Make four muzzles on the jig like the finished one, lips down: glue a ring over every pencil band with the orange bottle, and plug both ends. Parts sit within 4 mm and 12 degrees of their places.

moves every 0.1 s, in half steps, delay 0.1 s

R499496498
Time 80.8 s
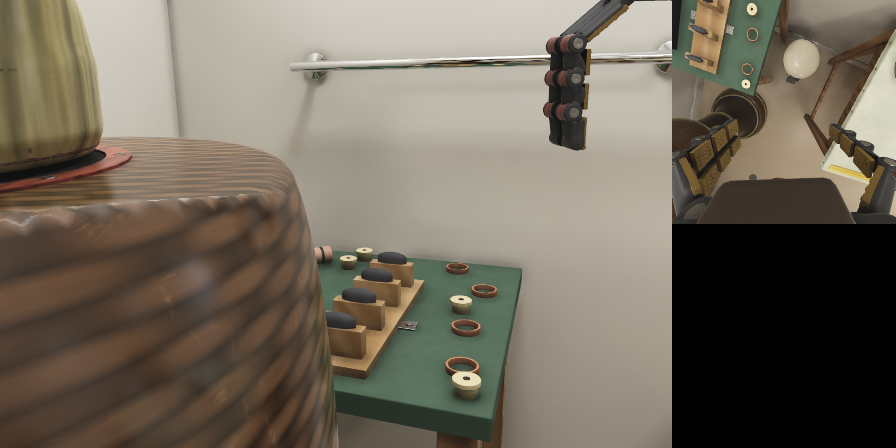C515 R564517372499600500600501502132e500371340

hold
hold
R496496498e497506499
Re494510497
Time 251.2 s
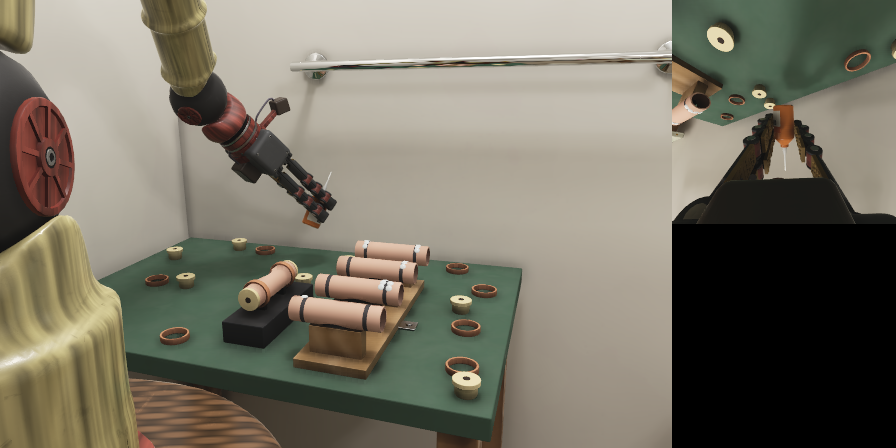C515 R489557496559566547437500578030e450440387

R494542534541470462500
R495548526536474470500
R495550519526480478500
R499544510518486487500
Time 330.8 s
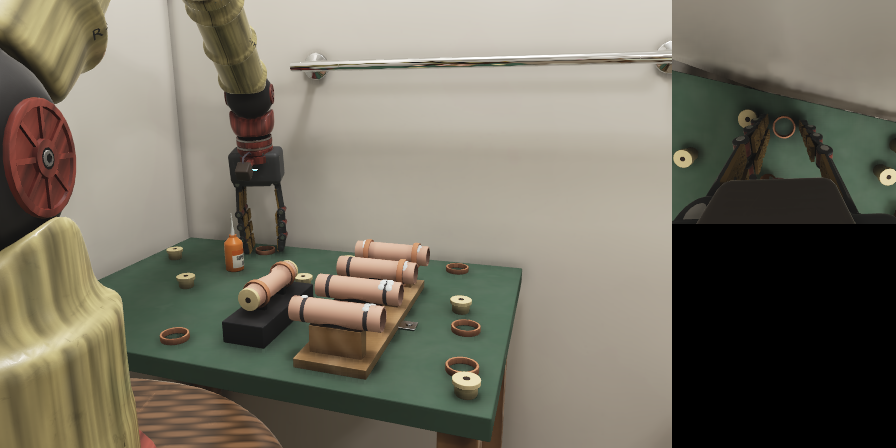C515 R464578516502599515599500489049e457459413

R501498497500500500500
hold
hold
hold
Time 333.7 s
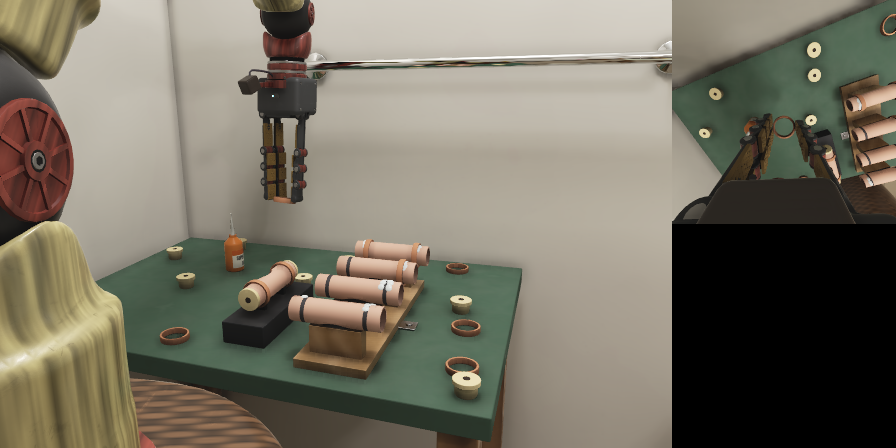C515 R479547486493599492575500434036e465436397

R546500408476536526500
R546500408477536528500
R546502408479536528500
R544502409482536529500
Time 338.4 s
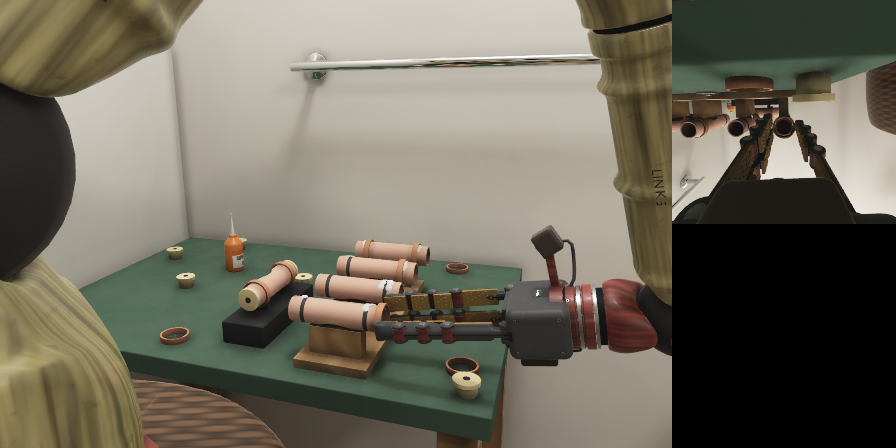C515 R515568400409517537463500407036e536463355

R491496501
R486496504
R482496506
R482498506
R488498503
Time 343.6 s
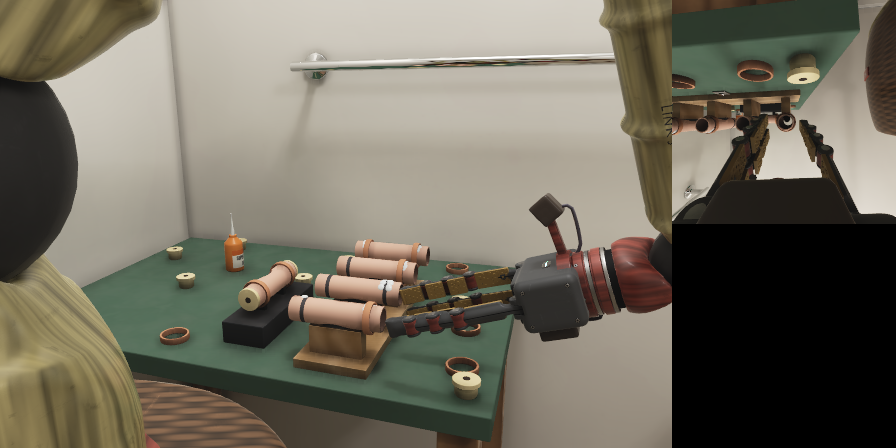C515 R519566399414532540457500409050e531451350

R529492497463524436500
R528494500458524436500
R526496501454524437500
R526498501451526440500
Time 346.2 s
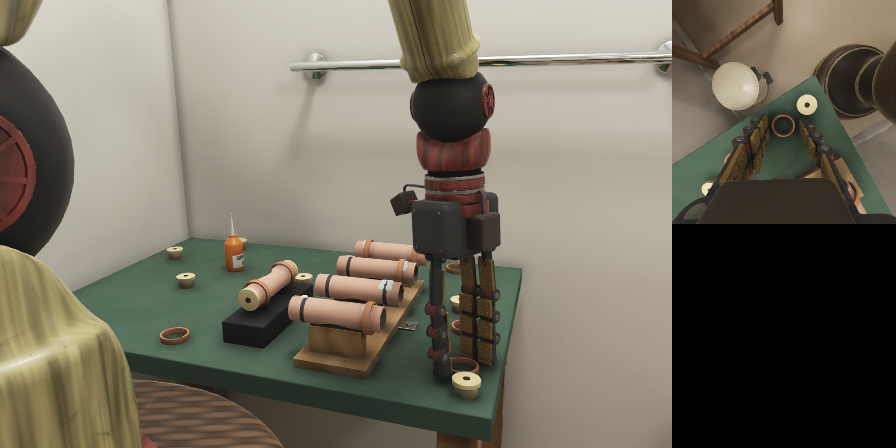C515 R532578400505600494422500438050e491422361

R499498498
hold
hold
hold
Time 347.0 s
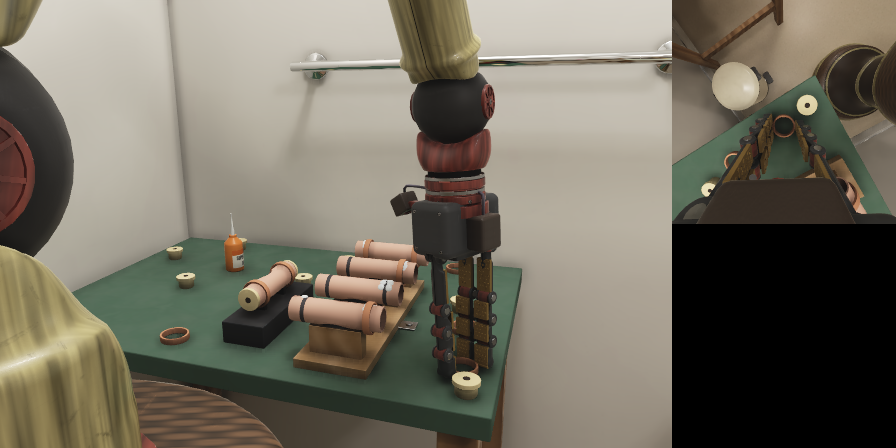C515 R532579399505600494422500438036e491422361

R499496498500500500500
hold
hold
hold
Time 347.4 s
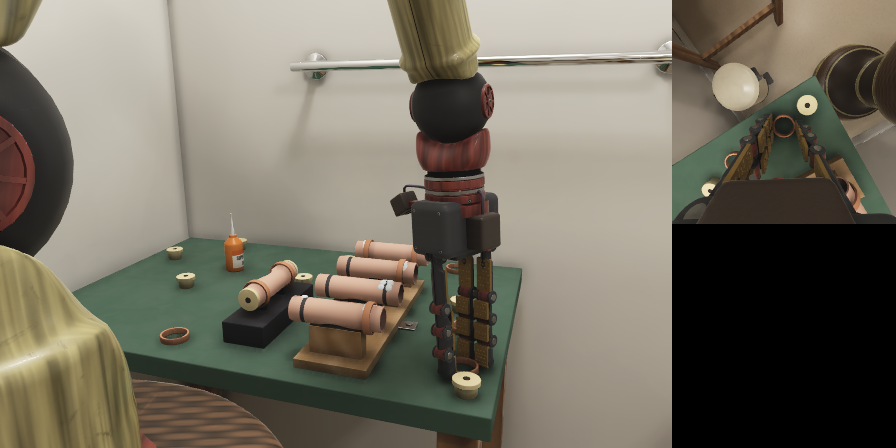C515 R532578399505600493422500438036e491422361

hold
R496490498
R497482499501500502500
R498472501510496508500
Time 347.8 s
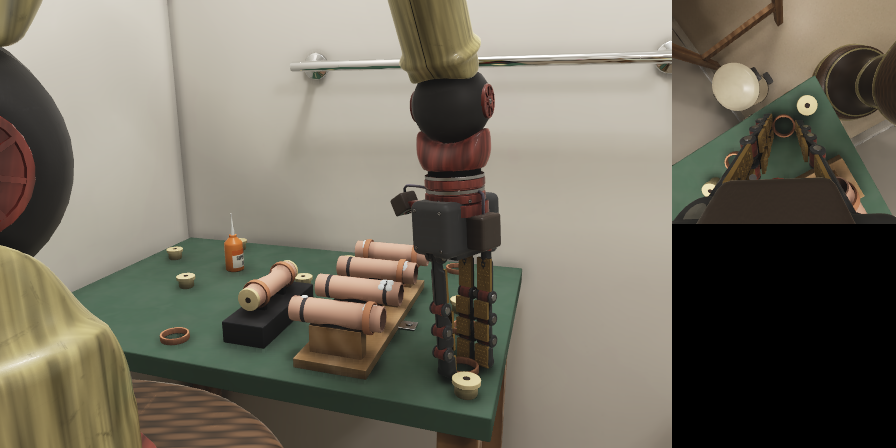C515 R532578399505600493422500438036e490421361

R499466503518492515500
R500468504528488523500
R500474507533486529500
R502482511538484538500
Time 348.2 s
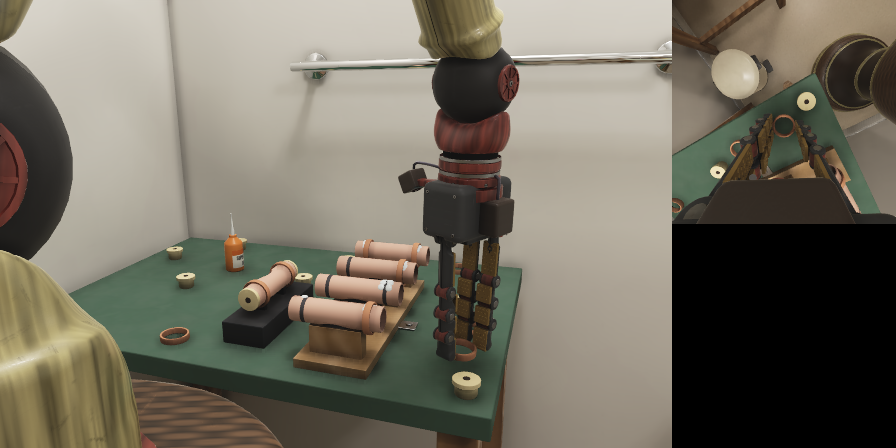C515 R532573400496600504425500434036e491418355

R503484517544480544500
R502486520548478551500
R501486522547478553500
R501486522545478557500
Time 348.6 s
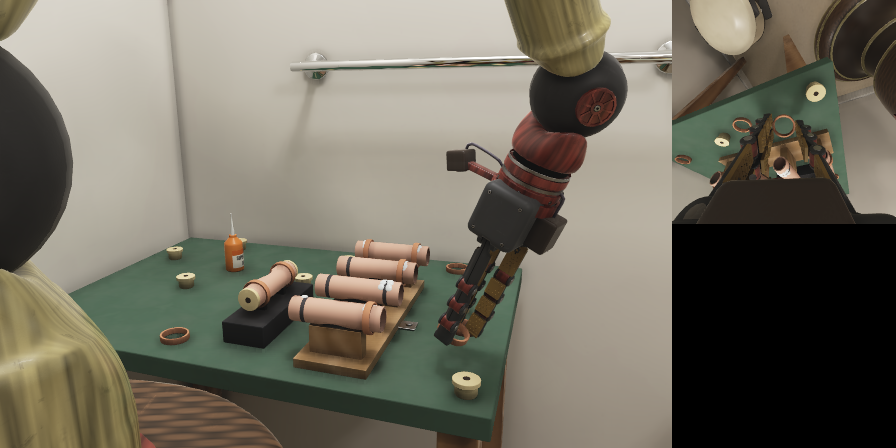C515 R532570404465589529435499424036e504424350

R500488523543476558500
R497490523542476559500
R495492524538478561500
R493494523534480561500
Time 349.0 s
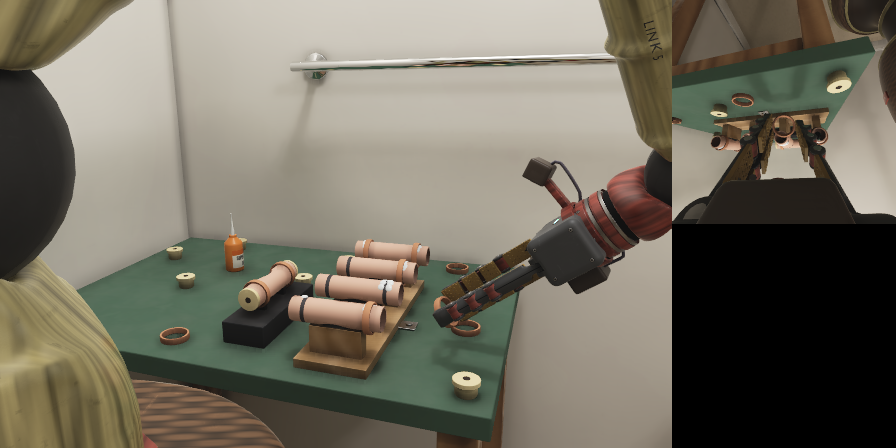C515 R533567409429557542449500414036e526444352

R486498524529480557500
R476500523522484545500
R470502520514490531500
R469504514507496519500
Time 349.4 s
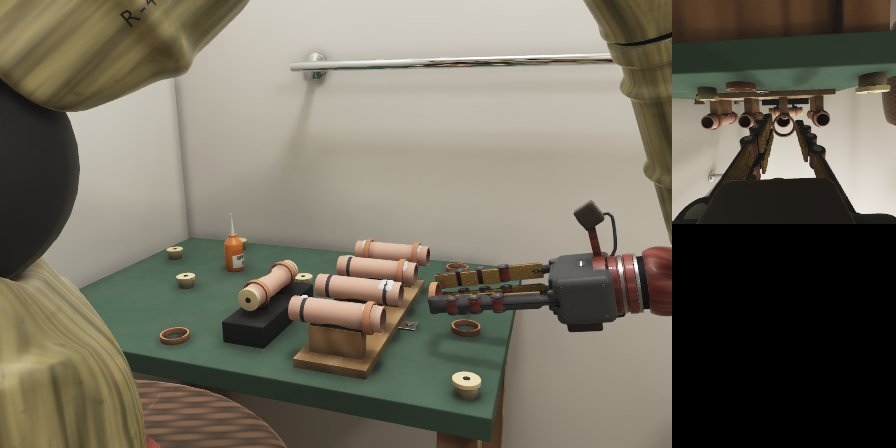C515 R531567414409517539461501408036e539469360

R475504508502498508500
R484502505
hold
hold
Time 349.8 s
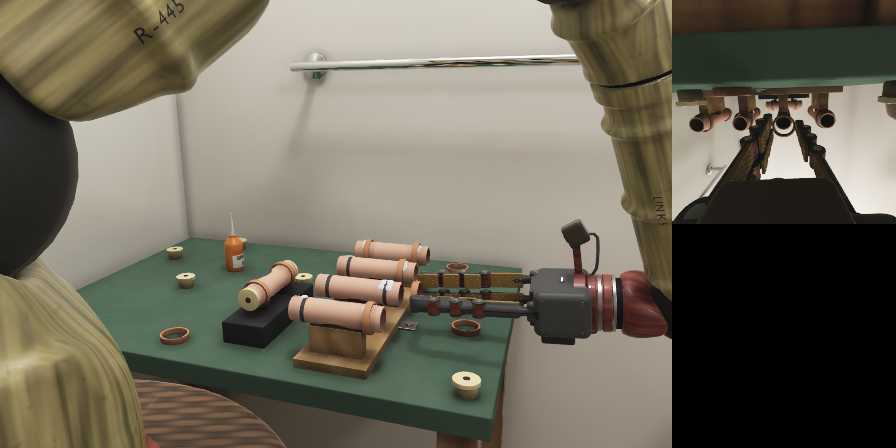C515 R526568417407508537463500407036e540475363

hold
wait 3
R496496498
R493494500
R489494502499500498500
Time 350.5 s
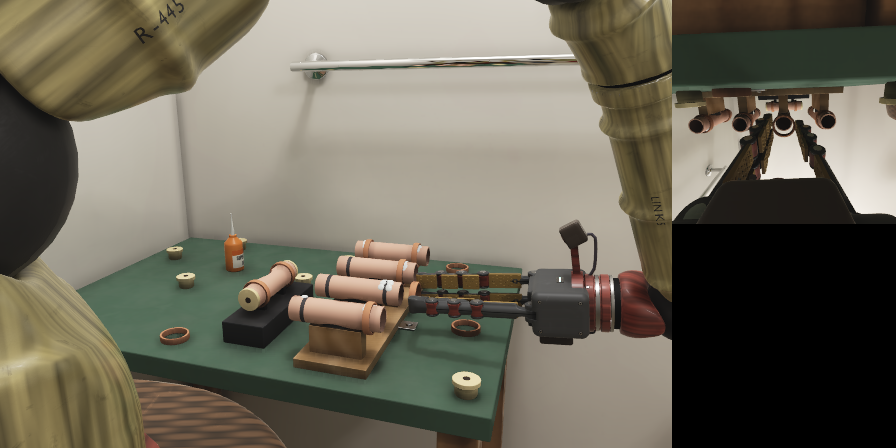C515 R526568417407509537463500407036e540475364

R484496505
R481496504
R483496503
R488496503
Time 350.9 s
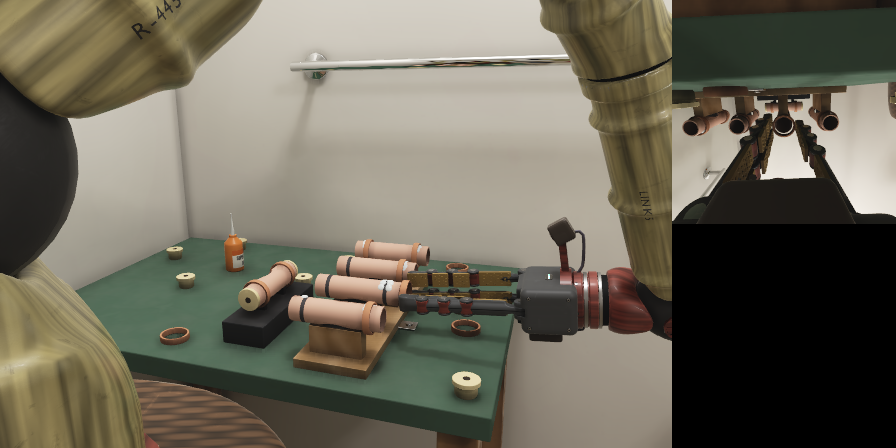C515 R523568418407509537463500407036e538473365

R490496503
R494496501
hold
hold
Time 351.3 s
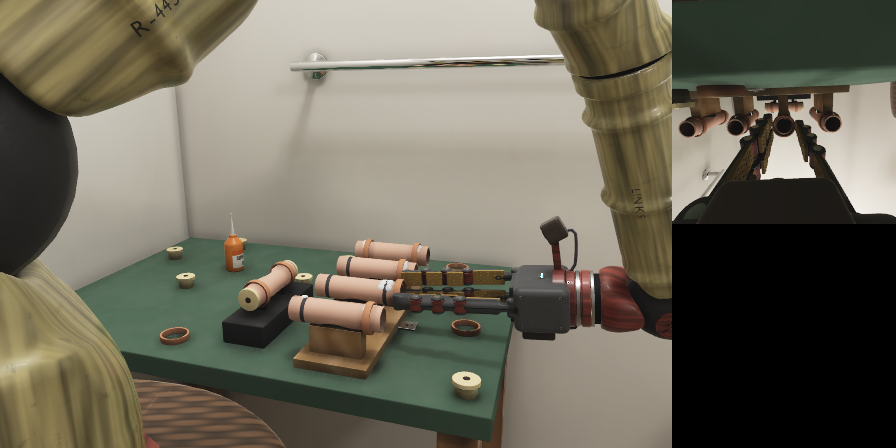C515 R522568419407509537463500407036e538472365

R493496500
R488496503
R481498504
R481498504
R486496504
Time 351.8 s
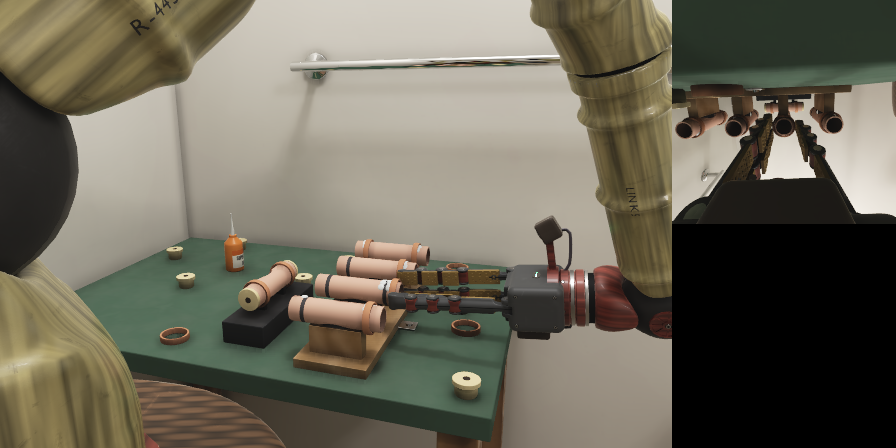C515 R520568419407509537463500407036e537472366

hold
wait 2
R500498496
hold
hold
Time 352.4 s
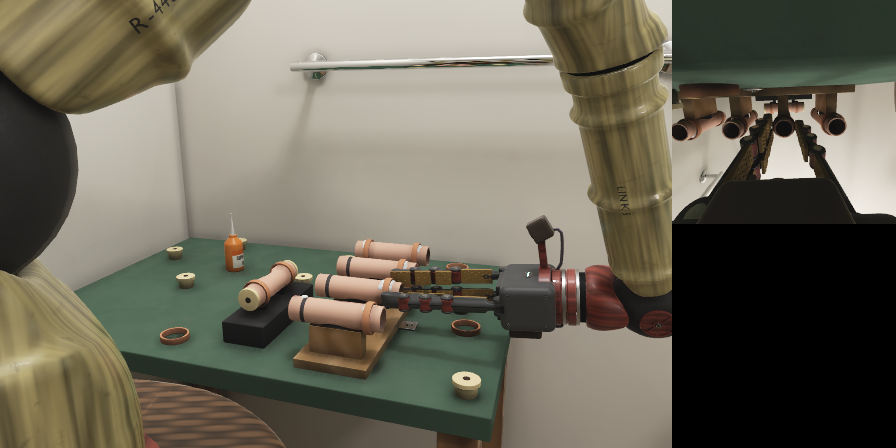C515 R518568420408509537463500407036e536472366

R499496498
R499496498502500499514
hold
R497496499500500500500
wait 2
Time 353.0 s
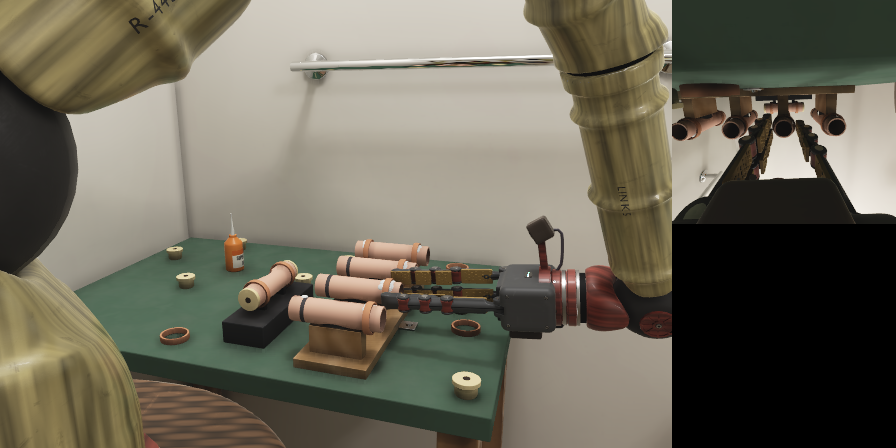C515 R518568420408509537463500407041e536472366

hold
R501496497
R506492494
R512488493499498498500
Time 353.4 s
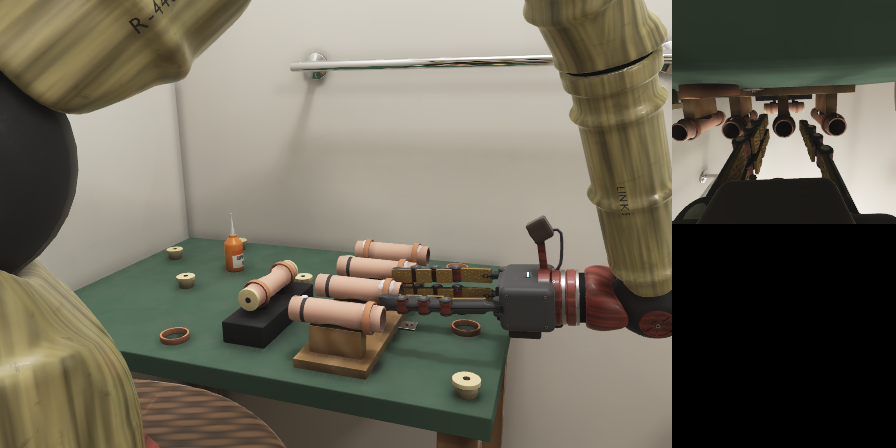C515 R518568420407509537463500407050e536472366

R518478492498492492500
R518466494496486486503
R507456500495476475500
R492456507491468466500
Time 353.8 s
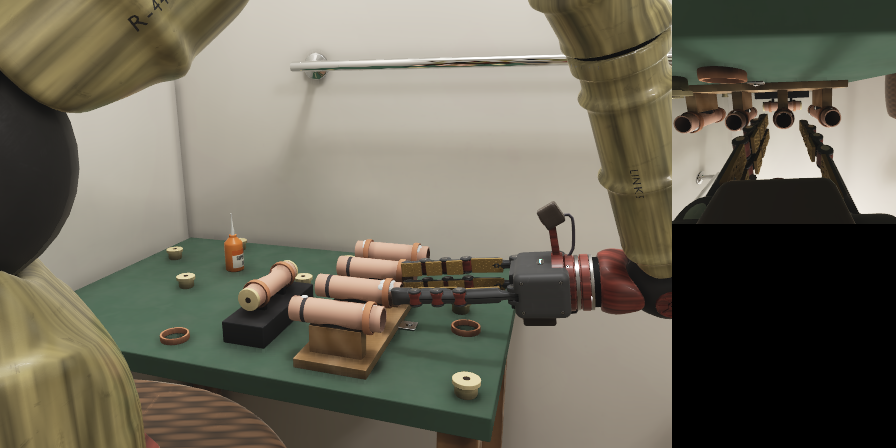C515 R522564419406514532468500405050e535468366

R476460514491460457500
R461468520493456453500
R451478524497454451500
R447482524501454451500
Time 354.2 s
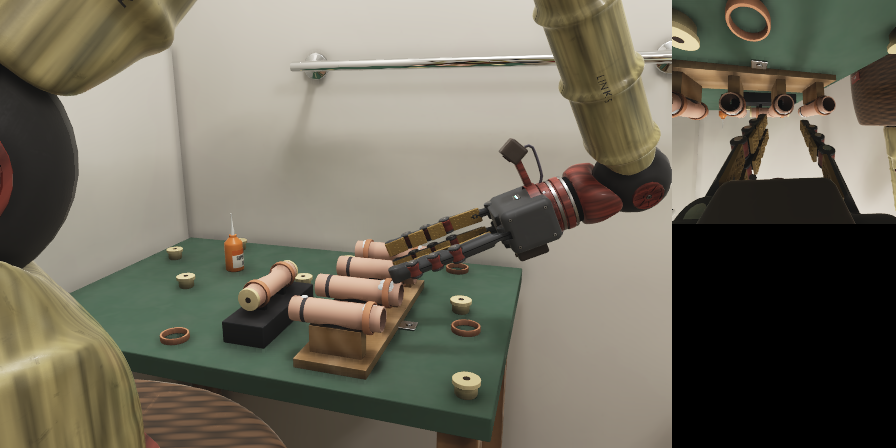C515 R519558421408538510489500401053e523453372

R444484523506454450500
R443486522510452450500
R443486522516452451500
R440486521519454454500
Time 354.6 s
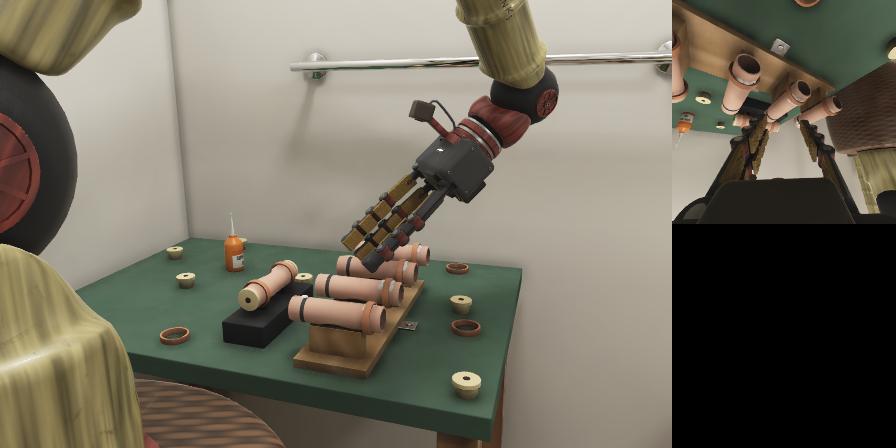C515 R507555427432570481526500404053e503438378

R441486518522454455500
R440488517526454457500
R442488516530454459500
R442490516533456462500
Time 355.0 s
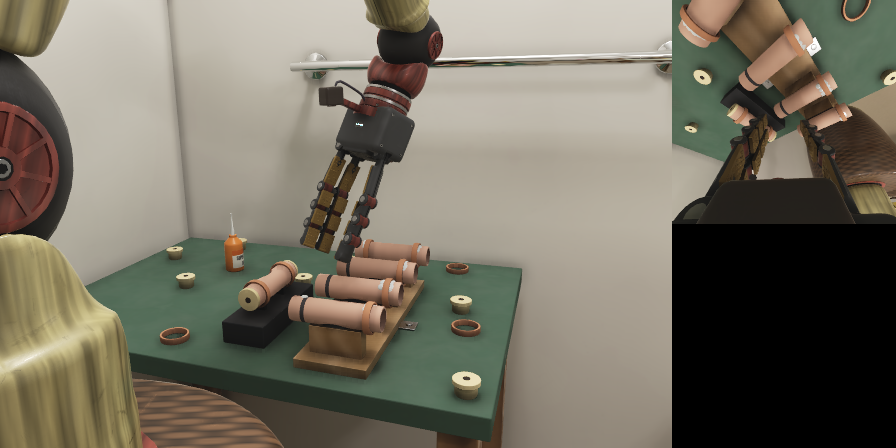C515 R495553431466591476557500418053e481424374

R443490513535456465500
R443492513537454469500
R446496511539456472500
R451500508537460476500
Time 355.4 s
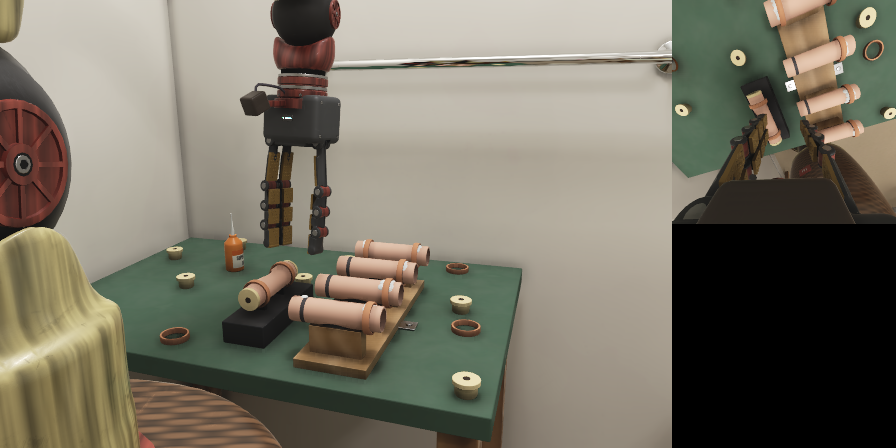C515 R483552434495600494580500441053e464414362

R462508506532468484500
R474516503523476491500
R488520503511488496500
R498516501504496500500
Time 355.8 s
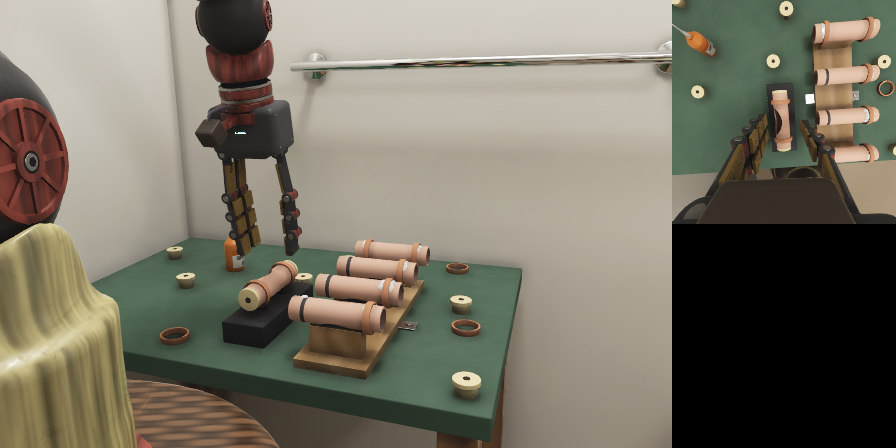C515 R475554436507599515592500460053e457411352

R502508499
hold
hold
hold
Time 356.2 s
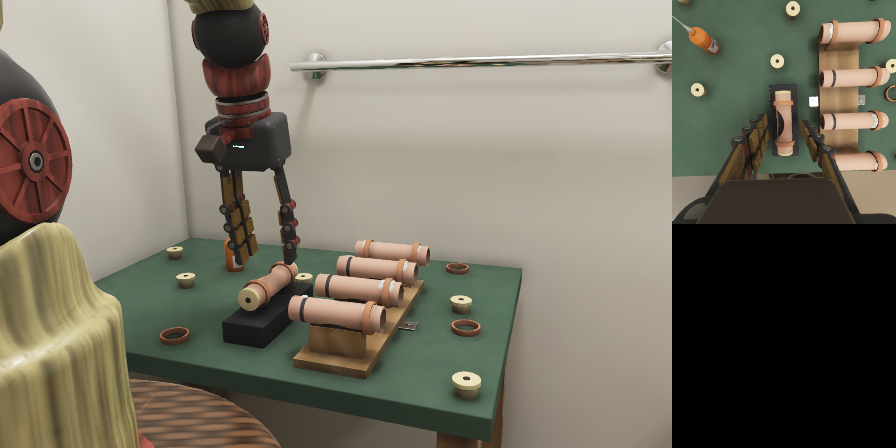C515 R475557436507598519593500463053e457412353

hold
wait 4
R503498498
hold
hold
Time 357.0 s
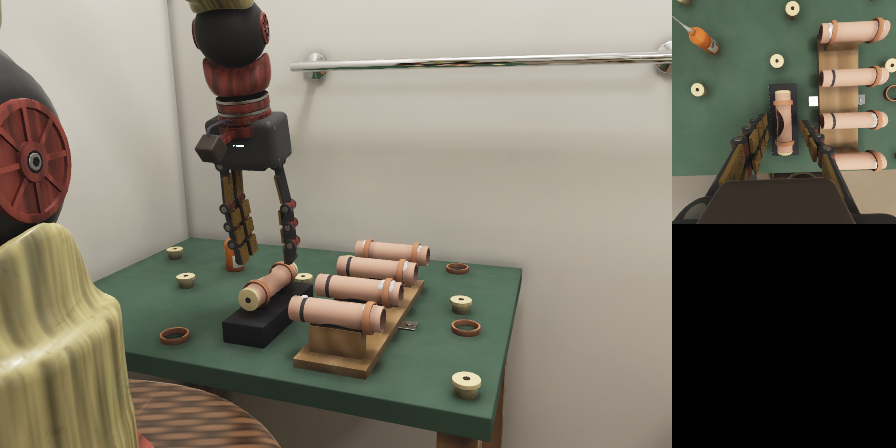C515 R475557436507598519593500463053e457412353

hold
R499504498
R499514498
R501526497
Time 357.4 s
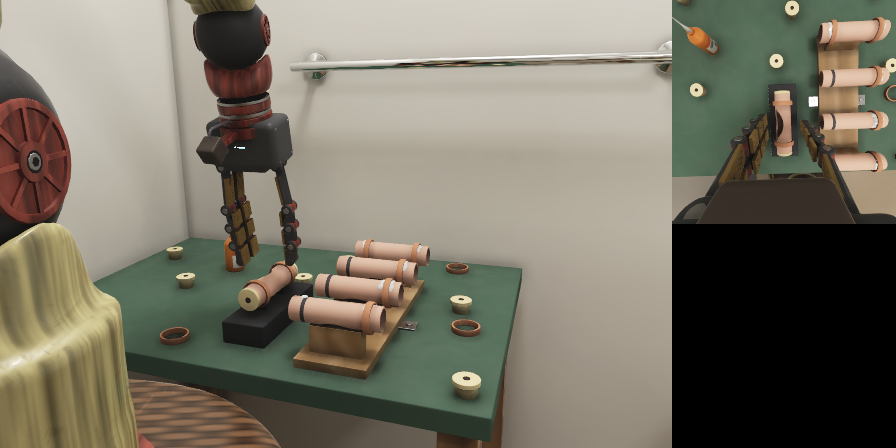C515 R475558436507598519593500463053e457412353

R501530497502500499500e504512530
R501530497e504512530
R499526498e503514529
R501522497e503516521
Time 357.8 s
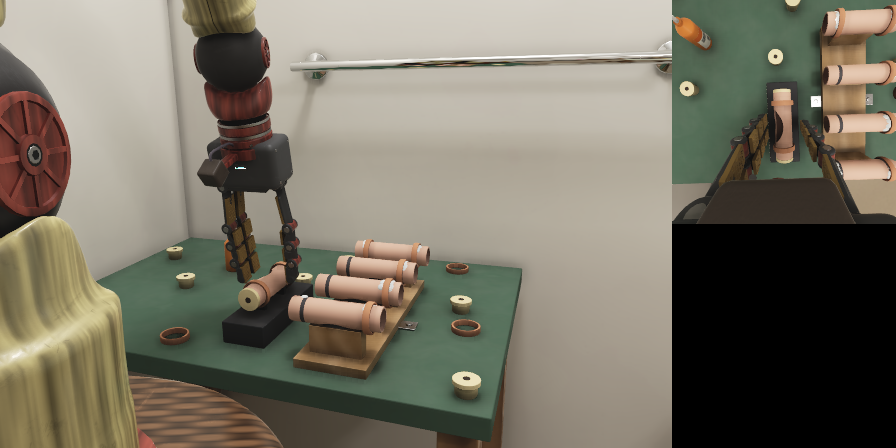C515 R475563436508598519593500463053e458414358

R501514497500500500473e503512517
R501506497e502508511
Re501504509
hold
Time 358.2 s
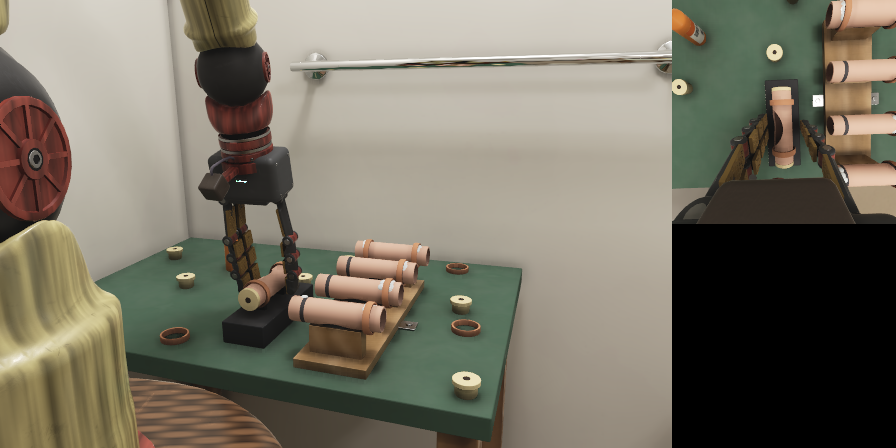C515 R475568436508598519593500463053e458416361

hold
hold
hold
hold
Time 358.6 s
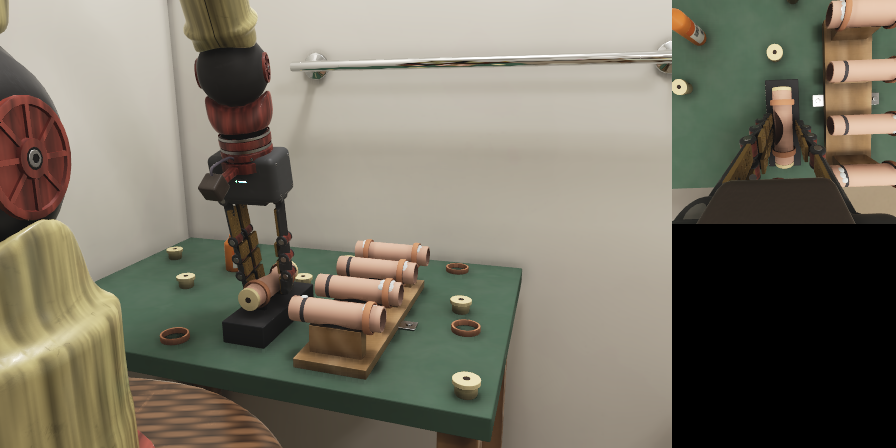C515 R475567436508598519593500463033e458416361

hold
hold
hold
R502496499500500500490
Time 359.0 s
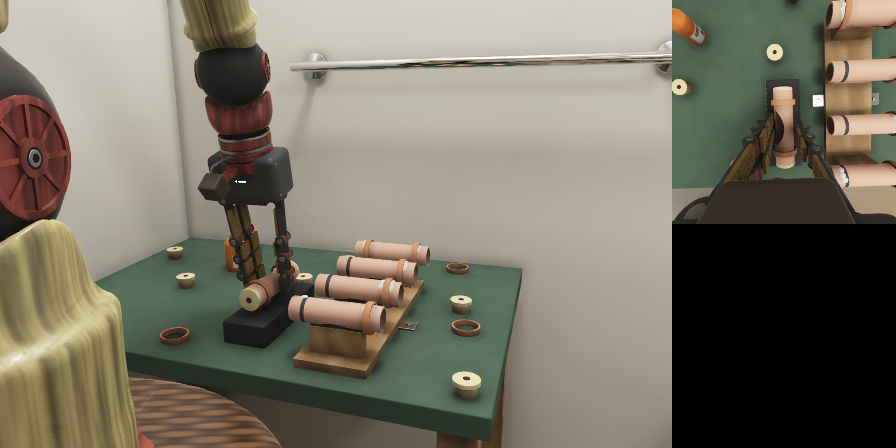C515 R475567436508598519593500463032e458416361

hold
hold
hold
hold
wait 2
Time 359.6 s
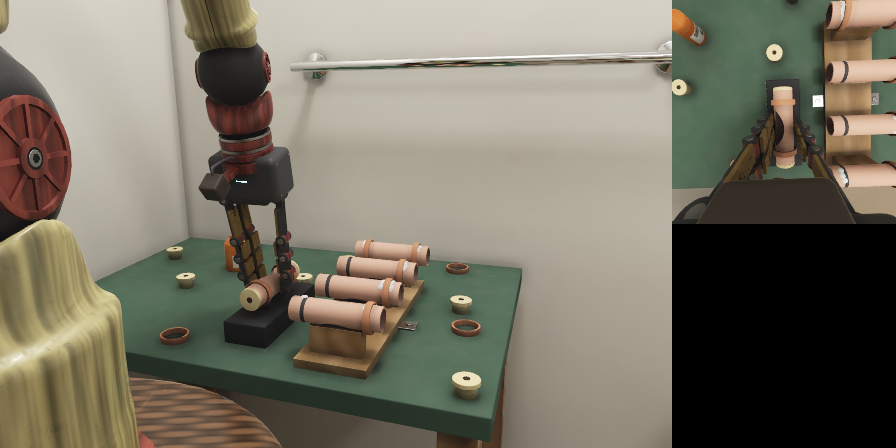C515 R475567436508598519593500463032e458416361

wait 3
R500488500
R500480504
R501464522
R504452542
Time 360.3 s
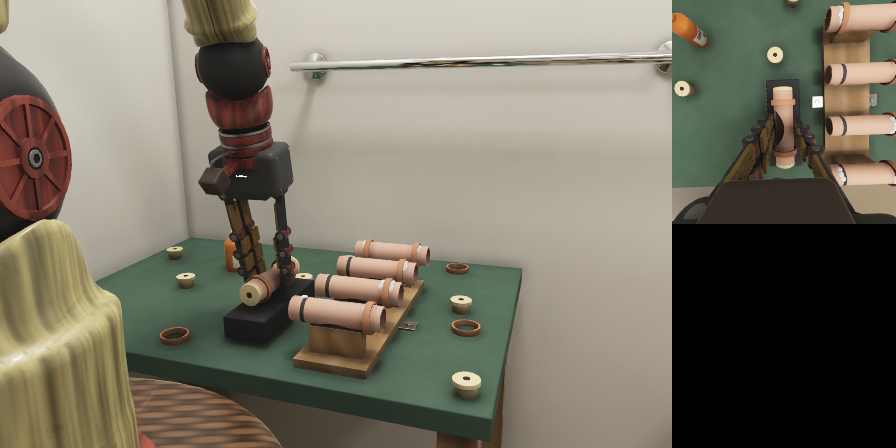C515 R475565437508598519593500463032e458415360

R508446574
R510450601
R513464622
R512478632
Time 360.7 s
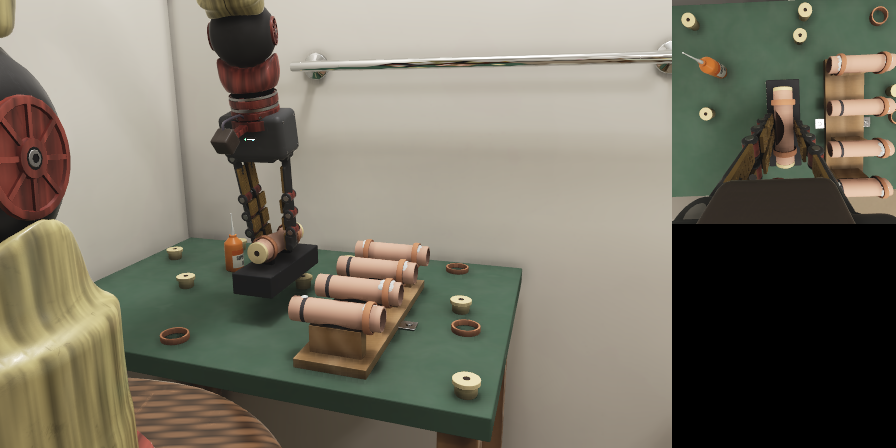C515 R477556454508598518593500463032e458415364

R513492634
R513500634
R513512625
R512524611
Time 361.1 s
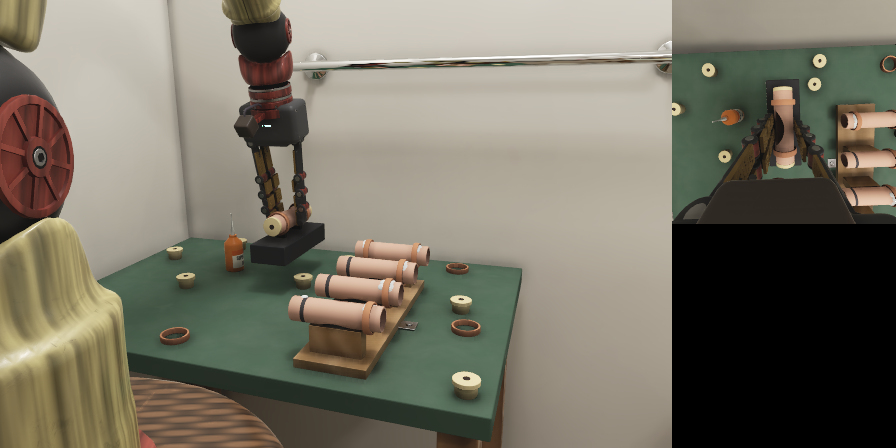C515 R479555482507598517593500463032e461425382

R509536583
R507540556
R503536526
R501530506
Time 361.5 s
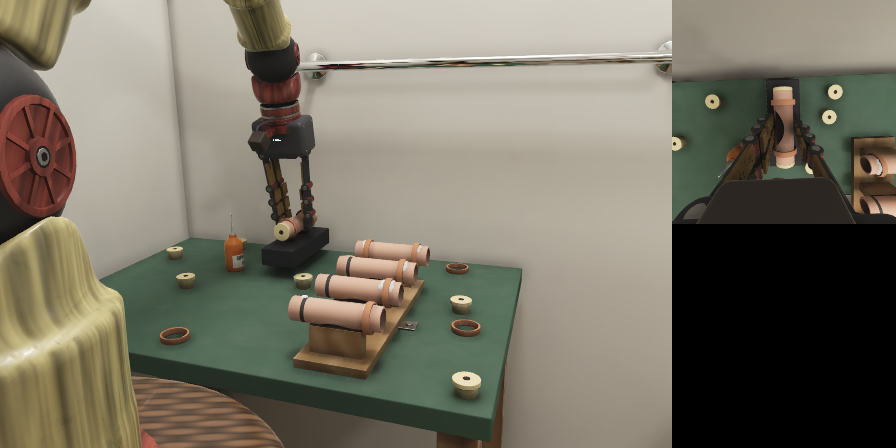C515 R481564498508598518593500463032e462438396

R500518496
R500506496
hold
hold
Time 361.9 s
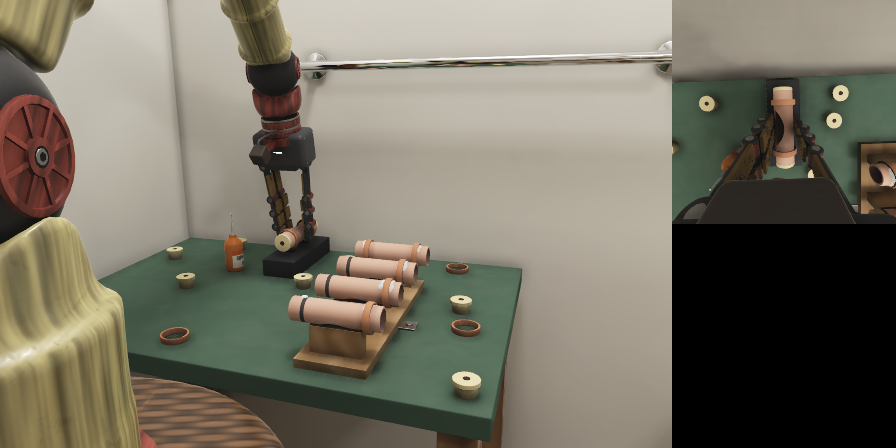C515 R481568498508598519593500463032e463440398

hold
R499498498500500500519
hold
hold
R501498497
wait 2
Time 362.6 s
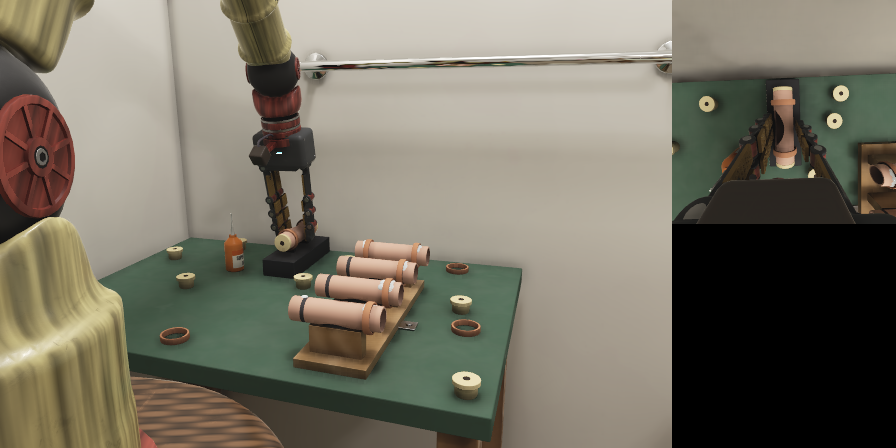C515 R481568498508598519593500463040e463441399

hold
hold
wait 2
R499488498
R499476498
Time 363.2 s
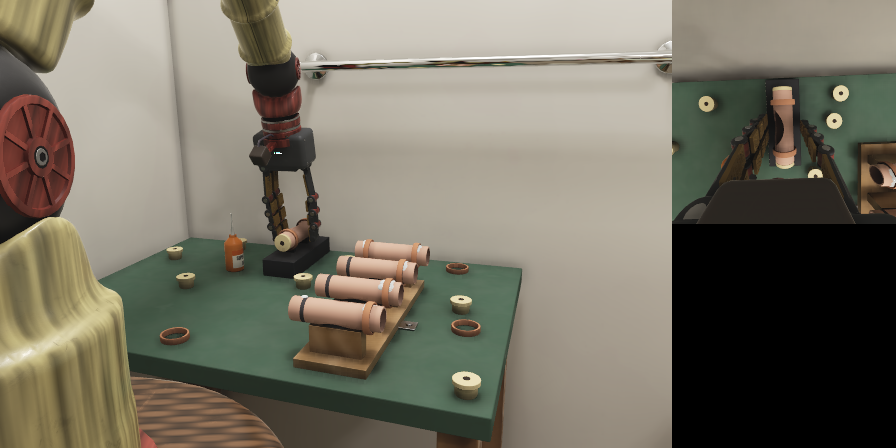C515 R481568498508598519593500463051e463441398

R497460495500494500500
R493450488497486502500
R483446480494470501500
R474452471489454502500
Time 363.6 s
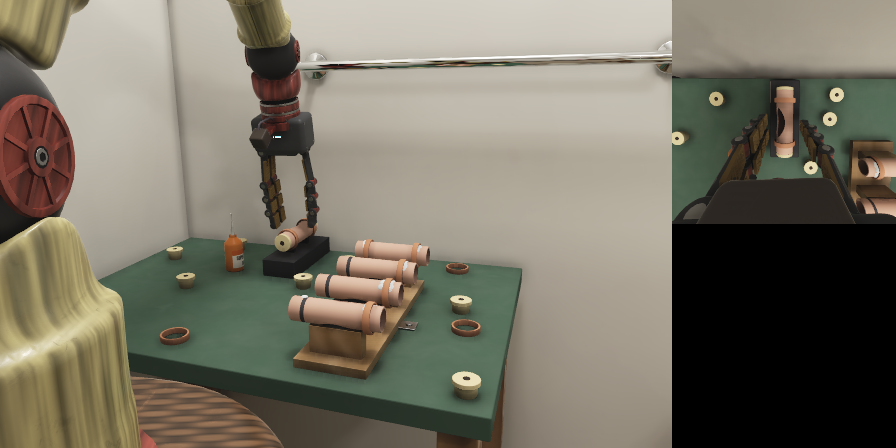C515 R480560497506598518595500469051e463437396

R467466464487438501500
R464478463484430500500
R467492464484424500500
R470498469485424497500
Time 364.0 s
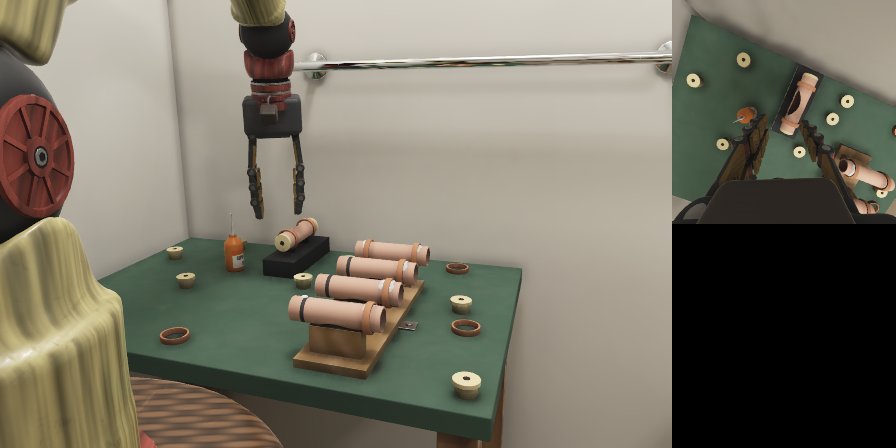C515 R473554490499600510599499513051e461433392

R473504470486424496500
R473504470489424493500
R473506465490424492500
R468506461490424492500
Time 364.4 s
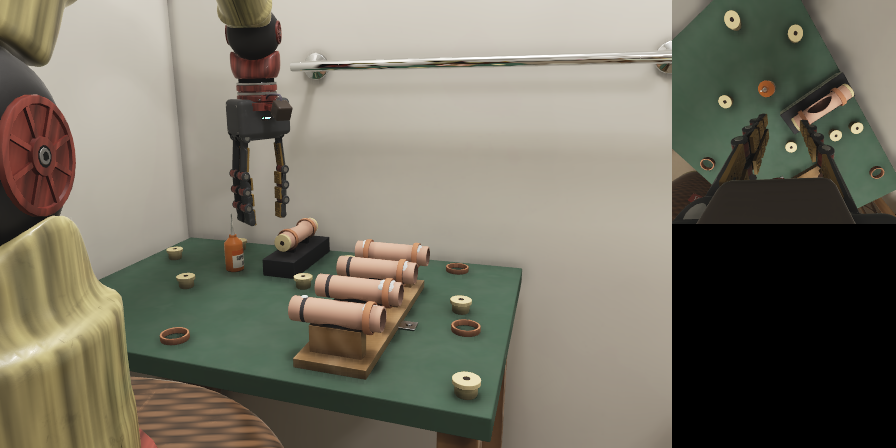C515 R468555484500600501578499563051e459433393

R462508448491424489500
R457510439492424486500
R451514436491428480500
R448514447490434471500
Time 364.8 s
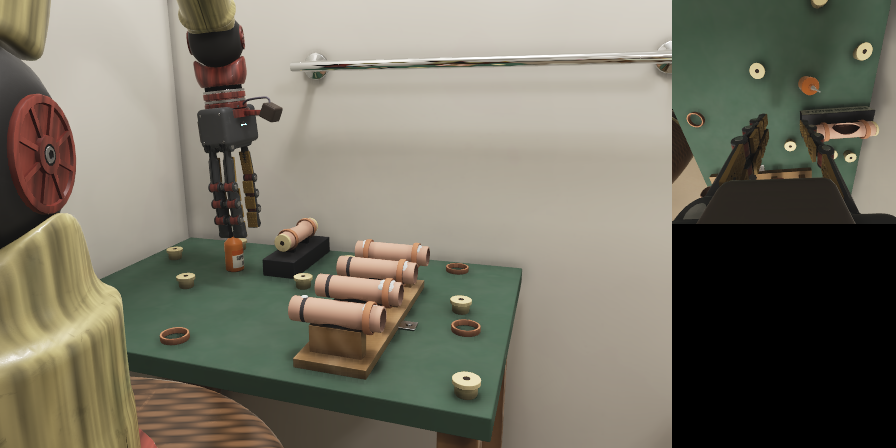C515 R460558473510599497534499594051e453430389

R451516475493440460500
R455516503497444451500
R460518523503448445500
R464516530508450442500
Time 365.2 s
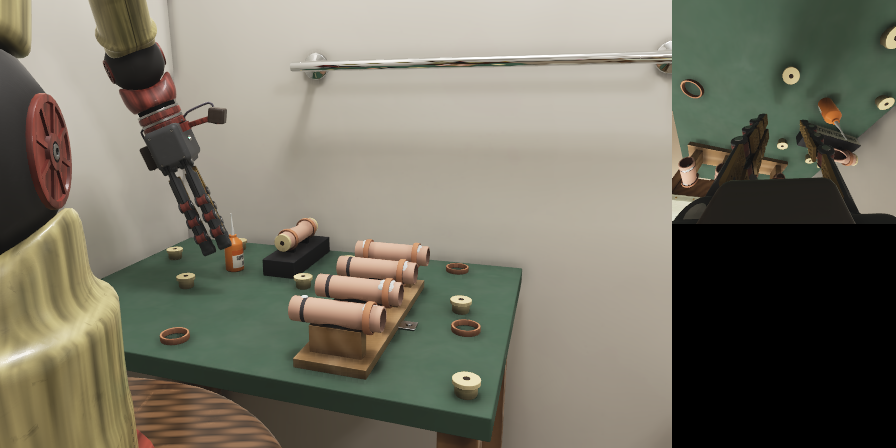C515 R450562470539592503491500600051e440430387

R468516533515452443500
R470516532520452444500
R475518533525454448500
R481520532527456454500
